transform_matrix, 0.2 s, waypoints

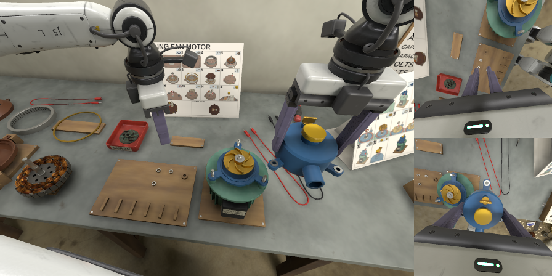R 436 -113 263, 0 0 -100, 15 -99 0, 108. L 436 215 207, 0 0 -100, -83 -56 0, 23. Base. Head 15 48. Camera 147 20 560, 65 18 -74, 26 -97 0
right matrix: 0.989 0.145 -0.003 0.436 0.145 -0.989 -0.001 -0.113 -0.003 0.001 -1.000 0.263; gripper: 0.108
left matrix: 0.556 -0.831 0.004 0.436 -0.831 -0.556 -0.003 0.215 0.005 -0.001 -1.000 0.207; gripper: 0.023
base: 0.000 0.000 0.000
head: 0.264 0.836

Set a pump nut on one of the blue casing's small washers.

right matrix: 0.989 0.147 -0.002 0.432 0.147 -0.989 0.002 -0.067 -0.002 -0.002 -1.000 0.267; gripper: 0.098
left matrix: 0.613 -0.790 0.004 0.436 -0.790 -0.613 -0.003 0.234 0.005 -0.001 -1.000 0.158
head: 0.266 0.835
